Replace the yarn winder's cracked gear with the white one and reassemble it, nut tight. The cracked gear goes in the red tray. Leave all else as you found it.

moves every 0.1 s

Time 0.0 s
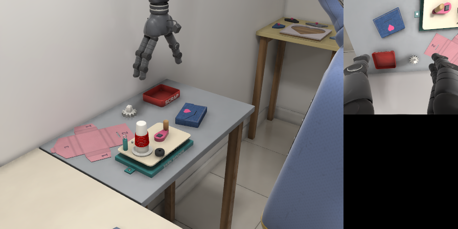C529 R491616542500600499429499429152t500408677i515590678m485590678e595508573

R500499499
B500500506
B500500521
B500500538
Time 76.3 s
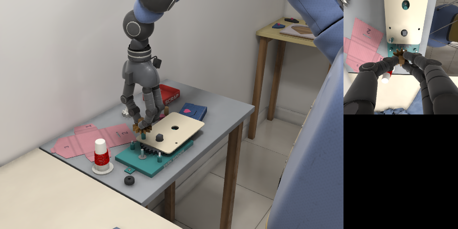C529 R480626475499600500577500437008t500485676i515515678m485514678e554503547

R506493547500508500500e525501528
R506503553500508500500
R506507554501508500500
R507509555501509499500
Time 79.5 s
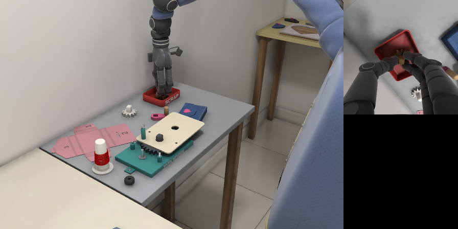C529 R491653572500600501534501406008t500484676i515515678m485514678e592530595

Rt500504499i500496499m500497499
Rt500501500i500499500m500499500
Rt500499500i500502500m500502500
Rt500497500i500503500m500503500
Rt500496500i500504500m500504500
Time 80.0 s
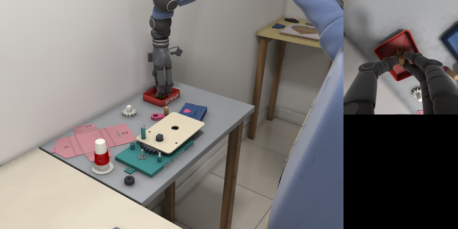C529 R491653572500600501534501406012t500482677i515517678m485516678e592530595

Rt500492500i500508500m500509500
Rt500492500i500508500m500509500
Rm500506500
hold
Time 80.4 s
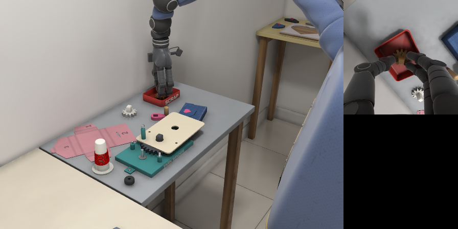C529 R491653572500600501534501406029t500474677i515525678m485525678e592530595

hold
R500496499
R501492499
R501486498
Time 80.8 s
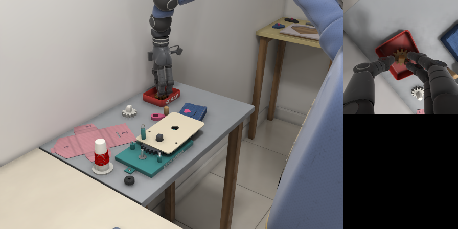C529 R492651572500600501534501406030t500473677i515526678m485525678e593530595

R500482498
R496479494500502500500
R490479487500507500500
R481482477500514500500e481494489
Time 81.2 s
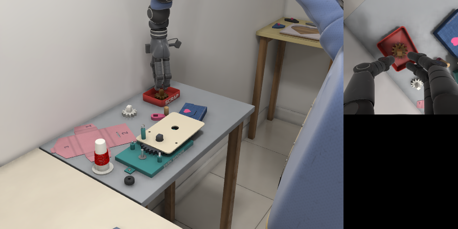C529 R489643569500600501527501404030t500473677i515526678m485525678e592526593

R473490467500520500500e470498486
R467496460500523500500e461503484
R464500457500525500500e458507484
R465501458500525501500e458509484
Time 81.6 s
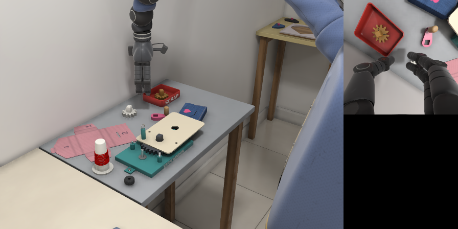C529 R474642553500600500493501400030t500473677i515526678m485525678e577526586

R467501460500525501500e462509484
R474501467500521501500
R481500476500514501500
R490499486500508501500
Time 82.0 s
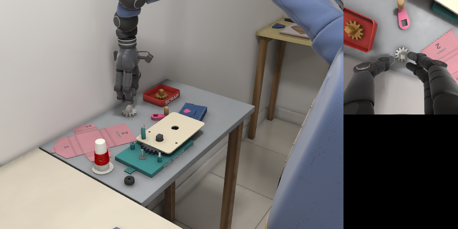C529 R464642541500600501467501406030t500473677i515526678m485525678e564529579

R496498494
hold
hold
R500499499
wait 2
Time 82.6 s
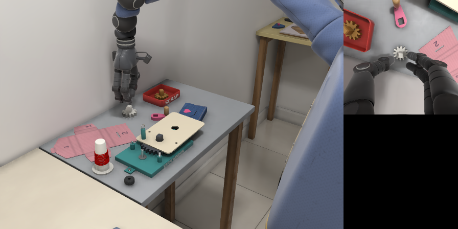C529 R463642540499600501466500406030t500473677i515526678m485525678e563529579

hold
R500505500
R500512500500500499500
R500518500
R500520500
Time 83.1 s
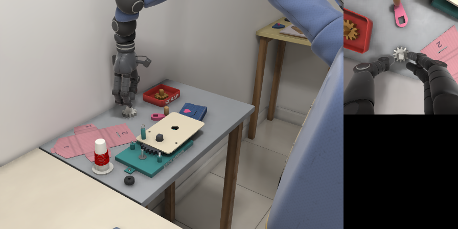C529 R463647541500600500466501406030t500473677i515526678m485525678e561532580

R500518499
R501513499e497508503
R501507499e498504501
hold
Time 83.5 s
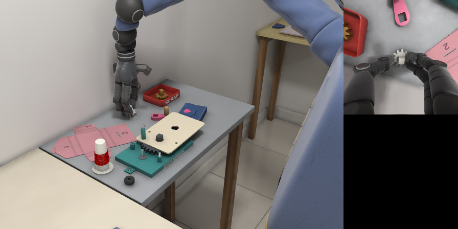C529 R463653541500600501466501406030t500473677i515526678m485525678e560535580

hold
hold
Rt500506500i500495500m500495500
hold
Rt500506500i500494500m500495500
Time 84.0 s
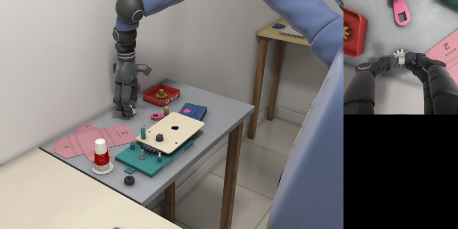C529 R463653541500600500466501406023t500477677i515523678m485522678e560535580

Rt500506500i500494500m500495500
Rt500505500i500494500m500495500
Rt500505500i500494500m500495500
Rt500505500i500494500m500495500
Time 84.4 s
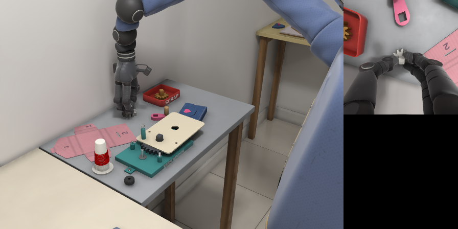C529 R463653541500600500466501406011t500483677i515517679m485517678e560535581

Rt500501500i500499500m500498500
Rt500504498i500497498m500498499
Rt500507497i500495498m500496498
Rt500509496i500493497m500494497
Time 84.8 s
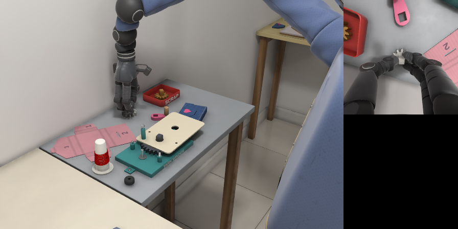C529 R463653541500600500466501406009t500484677i515516678m485516678e560535581

hold
R500495498m500494498
R500490498i500493498
R500482499
